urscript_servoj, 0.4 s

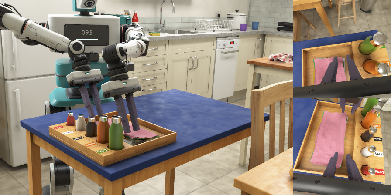R joints 109 23 -117 108 -108 52 68, 521 -19 67, 45 22 -87, 44 -90 0, 28. L joints 86 -7 -80 29 59 -80 -117, 703 71 66, 36 18 -92, 44 -90 0, 28. Torso joints 243. Base. Camera 1794 -221 480, -92 29 -26, 29 96 3
servoj([1.9031, 0.3963, -2.0390, 1.8792, -1.8893, 0.9018, 1.1828]) # right
rq_move(200) # right
servoj([1.5023, -0.1239, -1.4048, 0.5008, 1.0225, -1.4029, -2.0387]) # left
rq_move(198) # left
set_torso([0.243])
set_base([0.000, 0.000, 0.0000])

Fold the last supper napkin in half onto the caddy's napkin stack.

servoj([1.9581, 0.3977, -2.0087, 1.8758, -1.7954, 0.9263, 1.1377]) # right
servoj([1.5415, -0.0993, -1.3852, 0.5475, 1.0306, -1.4564, -2.0368]) # left
set_torso([0.244])
set_base([0.000, 0.000, -0.0002])
